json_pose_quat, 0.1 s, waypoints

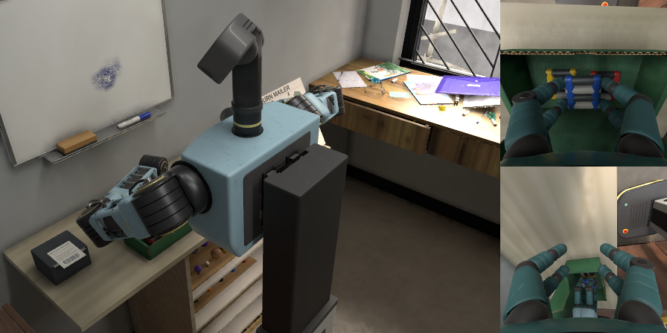R 384 -241 977, 17 18 -97, -96 25 -12, 45, tips 19 -31 131, 19 31 131, -19 30 131, -19 -31 131. L 434 -29 892, -1 1 -100, 1 100 1, 45, tips 19 30 131, 19 -32 131, -19 -31 131, -19 31 131. Base. Camera -511 680 1865, 53 -65 -55, -78 -63 0
{"right": {"position": [0.384, -0.241, 0.977], "rotation": [0.122, -0.611, 0.782, 0.018], "gripper": 0.045, "thumb": [0.019, -0.031, 0.131], "index": [0.019, 0.031, 0.131], "middle": [-0.019, 0.030, 0.131], "ring": [-0.019, -0.031, 0.131]}, "left": {"position": [0.434, -0.029, 0.892], "rotation": [0.003, -0.005, -1.000, -0.004], "gripper": 0.045, "thumb": [0.019, 0.030, 0.131], "index": [0.019, -0.032, 0.131], "middle": [-0.019, -0.031, 0.131], "ring": [-0.019, 0.031, 0.131]}, "base": [0.000, 0.000, 0.000]}

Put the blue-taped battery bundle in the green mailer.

{"right": {"position": [0.384, -0.240, 0.977], "rotation": [0.122, -0.612, 0.782, 0.017], "gripper": 0.046}, "left": {"position": [0.434, -0.029, 0.885], "rotation": [-0.001, -0.006, -1.000, -0.001], "gripper": 0.031, "thumb": [0.019, 0.016, 0.128], "index": [0.019, -0.006, 0.123], "middle": [-0.019, -0.005, 0.123], "ring": [-0.019, 0.006, 0.124]}, "base": [0.000, 0.000, 0.001]}
